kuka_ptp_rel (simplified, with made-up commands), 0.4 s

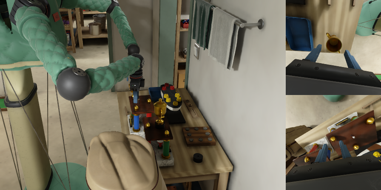R joints 60 60 -85 125 65 -81 -104, 571 -253 241, 0 0 -100, 17 99 0, 38. L joints 69 52 -107 119 60 -68 -19, 564 217 141, 0 0 -100, -100 7 0, 74. Torso joints 945. Base. Camera 549 -1619 980, 4 88 -46, 100 -4 0

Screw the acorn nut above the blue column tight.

R: PTP_REL {A1 0.13, A2 -0.30, A3 -1.65, A4 -0.85, A5 -0.84, A6 1.40, A7 0.06}
